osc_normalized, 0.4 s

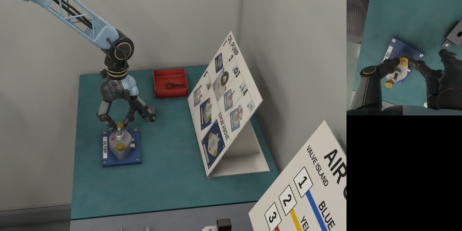R 710 50 68, -6 -1 -100, 96 28 -6, 19, tips 0 -24 175, 30 96 176, 0 19 178, -30 104 172. Camera 538 -1343 1091, 20 79 -58, 96 -26 -3

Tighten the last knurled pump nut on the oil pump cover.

[-0.005, 0.001, 0.001, 0.000, 0.000, 0.000, 0.69, 0.000, -0.214, 0.093, 0.000, 0.009, 0.000, 0.000, 0.290, 0.166, 0.000, 0.017, -0.009]
